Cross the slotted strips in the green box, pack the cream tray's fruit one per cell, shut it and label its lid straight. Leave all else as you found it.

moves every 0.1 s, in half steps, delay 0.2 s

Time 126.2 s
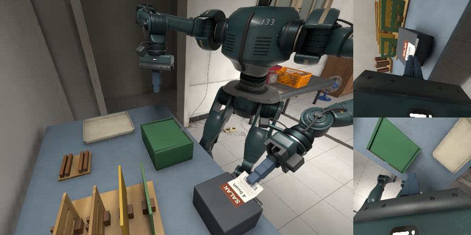C532 R483565398496599487403500526000e464505478 L548590320427557463551582526000e655525341

L533468515
L532466514
L532460514
L529452517
L524448521
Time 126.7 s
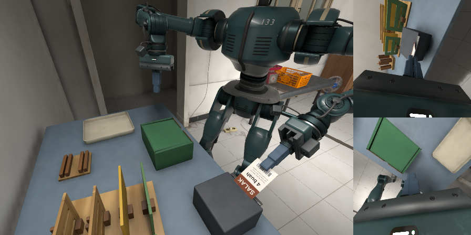C532 R483564398496599486403500526000e464505478 L557580324427557463551582526000e666521346

L501462527499500502500
L471482536498502503500
L442500547497502505500e444496462
Re500500500 L422508558497500508500e413502451
Re500500500 L415512566496500509500e394514450
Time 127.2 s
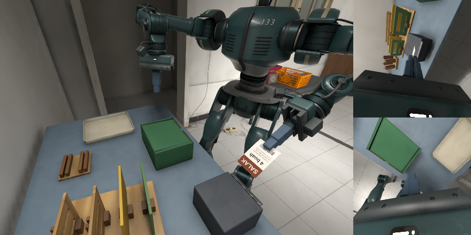C532 R483564398496599486403500526000e464505478 L556572331426556463550583525000e669520348

L412512566496502509500e385522459
L412512566496502509500
L412512566496500509500
L415512566497500508500
R499502497 L415512566497502508500e380534503
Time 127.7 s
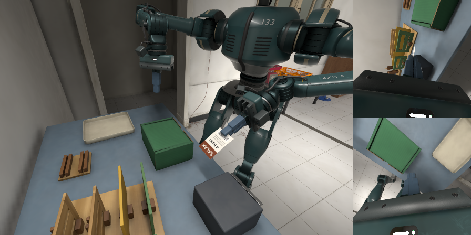C532 R483564398496599487403500526000e464505478 L530576350421548462543588521000e635526336

R500510478 L413512564496502509500e383534513
R503520456 L413512564496502509500e388538523
R504532430 L417514562496500507500e396534529
R503540413 L425510558496500507500
R502544407 L443508546498502506500
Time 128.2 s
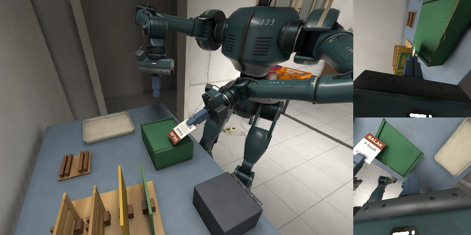C532 R484567392497599487403500526000e465506473 L509579366418541461537591518000e609534338

R503540410 L463506530
R504530430 L481502514499500502500
R502522453
R498510477
R500502493
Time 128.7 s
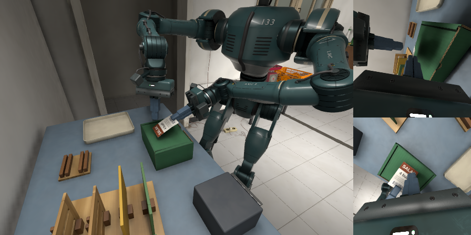C532 R485578370497599487403500526000e471512452 L497581374416537460534593516000e593540345

hold
hold
R498500499
hold
R500500500
hold
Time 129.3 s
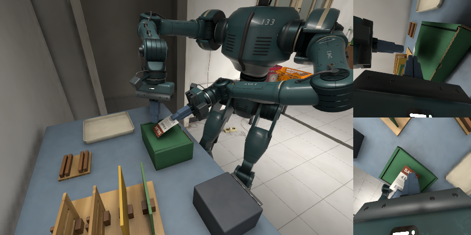C532 R485578368497599486403500526000e473513449 L498581375416537460534593516000e593540345

hold
L494514501500502500500
R500502500 L488528504
R504518505 L492534504
R506536509500502500500 L502532504e499514504
R508548510e499514502 L508528503e501510503
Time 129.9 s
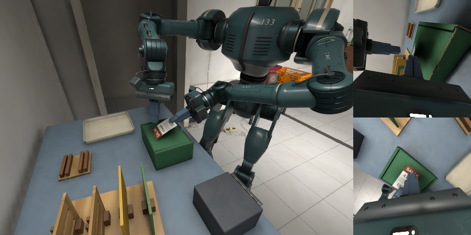C532 R485580369497599486403500526000e472514449 L496585375416537461534593516000e593543346

R506550509 L505522503
R504542505 L503514502
R502534501
R500526500
R500520500
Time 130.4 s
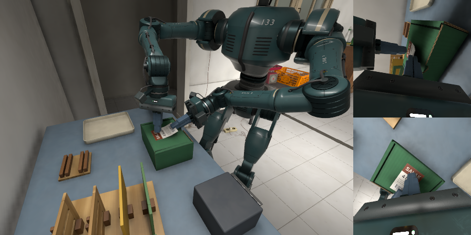C532 R486591370497599486404500527000e472518449 L497590376416537461534593515000e593545347

hold
hold
hold
hold
L500500500500500500513
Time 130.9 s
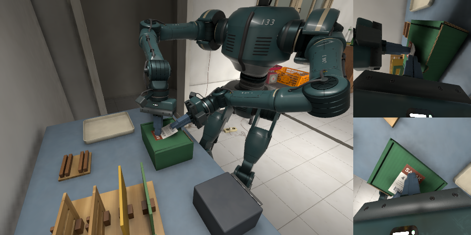C532 R486593370497599486404500527000e472519449 L497590376416537461534593515000e593545347

R500510500
hold
hold
L509500504
L520494509
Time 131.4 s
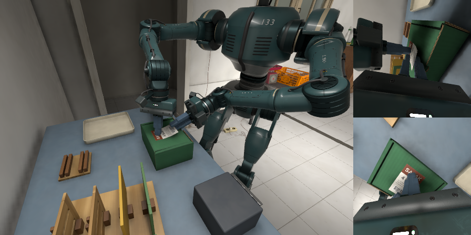C532 R486593370496599486404500527000e472519449 L497590376416537461534593515013e592545347

L530486508
L534478503
L537470489
L540462466
R500502500 L539458454e556456468
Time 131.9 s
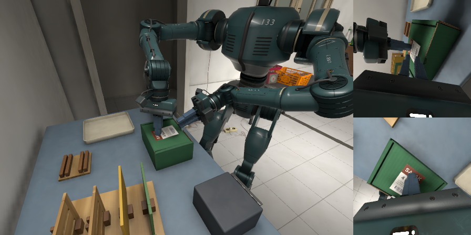C532 R486593370496599486404500527000e472519449 L504586377416537461534593515014e596544345

R502488501 L538458451e562454469
R513480506 L532464459e553462478
R528480512 L525472471
R533496515 L514484483
R522512510
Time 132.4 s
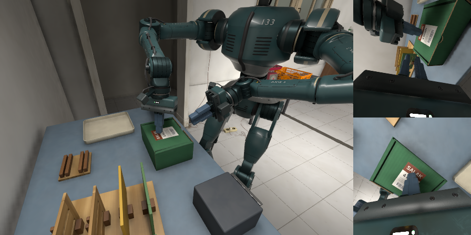C532 R489590372497599486404500527000e472517450 L515575366416537461534593515014e612533337

R511522505 L499498497
R506522502
R502516501
R500510500
hold
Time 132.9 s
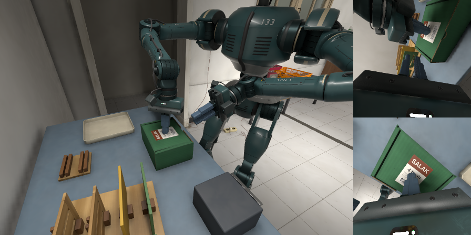C532 R492593373496599486404500527000e472519450 L515574365416537461534593515014e613533337

hold
R502502501
R503488502
R513478506e500482500
R528480512
R533496515
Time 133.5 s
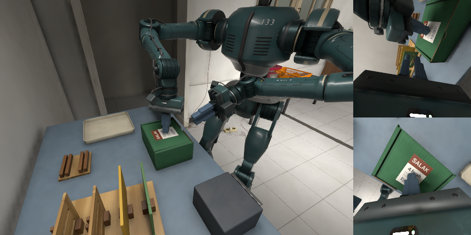C532 R493592374497599487404500527000e472519450 L515574365416537461534593515014e613533337

R524514511
R511522505
R506522502500500500500
R502516501
R500510500
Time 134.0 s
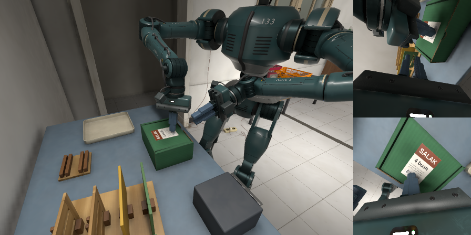C532 R499593376497599487404500527000e472517450 L515574365416537461534593515014e613532337

hold
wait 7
R500488500 L497494486509496497540
R499464502500500500540 L496488471519490493540
R493436510497502501540e492464519 L495478458528484490540
R488426528497504501540e485456536 L494472448537480489540
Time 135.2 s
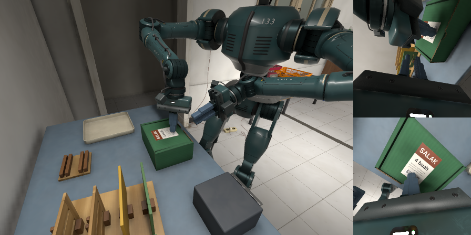C532 R499593377496599487404500527000e472518450 L515574364417539461535592518014e614532337

R476432554493508503540e475460565 L493468442542476487538
R467446574491512503540e469466592 L496468442543476486500
R465452585491512503540 L495468446542478487500
R465450585492512504532 L496470452537480489500
R464452582492512504500 L497478464528484490500
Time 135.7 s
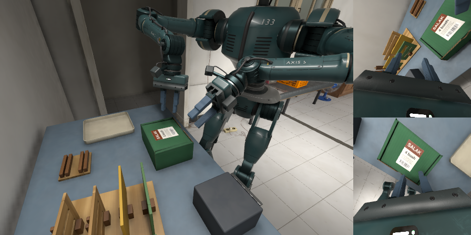C532 R494576387493598482405499532038e467508464 L513567350429560463536576554059e617521335

R466458576492510504500 L498486477519488493500
R475468558493508503500 L499494490509494497500
R484478538496506502500 L499500497
R490490518
hold
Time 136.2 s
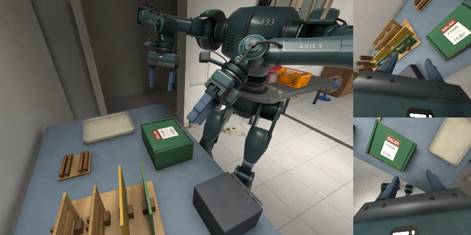C532 R486564408488596475409499541070e463505491 L513561342438572470533559574070e618515336

hold
hold
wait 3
L502500501
hold
hold
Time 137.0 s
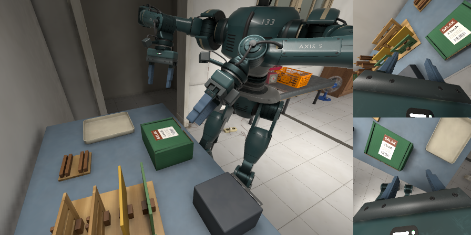C532 R484563410487596475409499542070e464505493 L513561342438572470533559574070e617516336

hold
hold
hold
hold
hold
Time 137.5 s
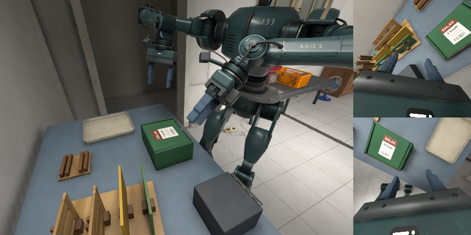C532 R484563410487596475409499542070e464505493 L513561342438572470533559574070e618516336

hold
hold
hold
hold
hold
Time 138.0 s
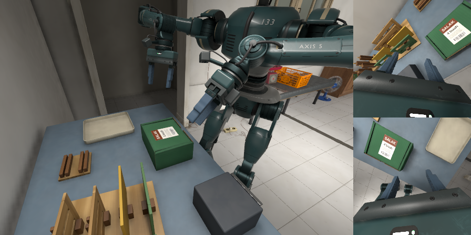C532 R484563410487596475409499542070e464505493 L513561342438572470533559574070e618516336

done
